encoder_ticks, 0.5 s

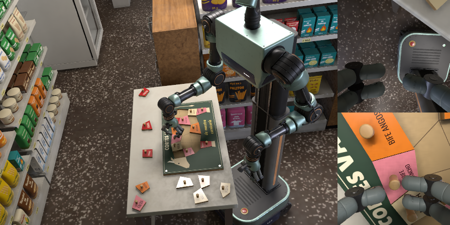R joints -2 0 91 3 -92 -127, 394 -223 867, -5 5 -100, -60 80 7, 17, tips 0 -18 130, 12 16 131, -12 16 131. L joints -31 6 120 5 -89 93, 249 258 899, 0 0 -100, 0 -100 0, 18, tips 0 18 129, 12 -17 131, -12 -17 131. Torso joints 908. Base. Camera 965 987 2375, -30 -65 -70, -84 52 -12
2025,2043,3085,2077,1004,605,17,0,-18,130,12,16,131,-12,16,131,1699,2116,3413,2104,1034,3105,18,0,18,129,12,-17,131,-12,-17,131,908,0,0,2048

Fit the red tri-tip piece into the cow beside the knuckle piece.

2022,2043,3130,2077,961,607,18,0,-18,130,12,17,131,-12,16,131,1699,2116,3414,2104,1034,3105,18,0,18,129,12,-17,131,-12,-17,131,908,0,0,2048
